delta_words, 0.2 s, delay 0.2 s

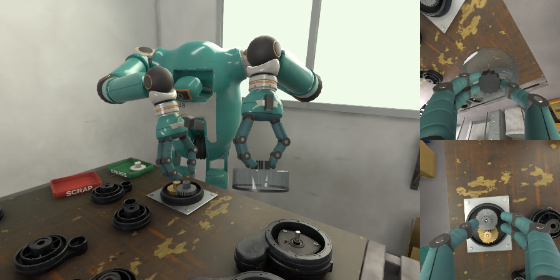R -66 245 577, 26 95 -20, -62 1 -78, 38, tips 0 -28 146, 12 27 146, -12 27 146. L 109 179 482, -3 94 -35, 98 9 15, 29, tips 0 24 145, 12 -23 146, -12 -22 146. Base. Camera 325, 0 27 96, 100 -1 0

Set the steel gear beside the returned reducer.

R right 5 down 11 away 6 ccw 1 tipleft 1 close 9t500505500i500496500m500496500 L right 0 close 15t500473489i500520492m500520492
